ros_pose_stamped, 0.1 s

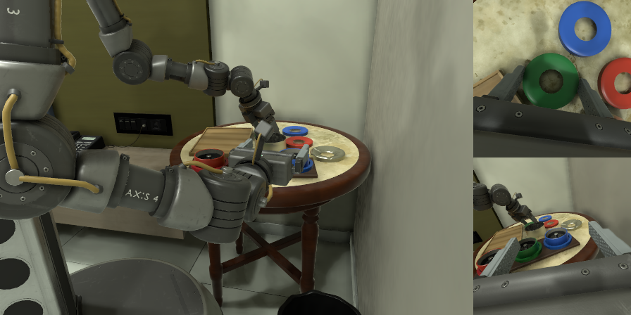R 395 -105 270, 72 69 0, 69 -72 0, 110. L 587 290 159, 48 12 -87, 24 -97 0, 85. Base. Camera 56 -697 532, 36 85 -38, 91 -40 -4
right_pose: {position: {x: 0.3949, y: -0.1048, z: 0.2695}, orientation: {x: -0.656, y: -0.263, z: -0.657, w: 0.263}}
right_gripper: {position: 0.1100}
left_pose: {position: {x: 0.5872, y: 0.2896, z: 0.1591}, orientation: {x: -0.960, y: -0.115, z: -0.255, w: 0.029}}
left_gripper: {position: 0.0848}
base: {forward: 0.0000, left: 0.0000, turn_left: 0.000}

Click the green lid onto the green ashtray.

right_pose: {position: {x: 0.3950, y: -0.1050, z: 0.2695}, orientation: {x: -0.656, y: -0.263, z: -0.657, w: 0.263}}
left_pose: {position: {x: 0.5872, y: 0.2896, z: 0.1605}, orientation: {x: -0.960, y: -0.115, z: -0.255, w: 0.030}}
left_gripper: {position: 0.0749}
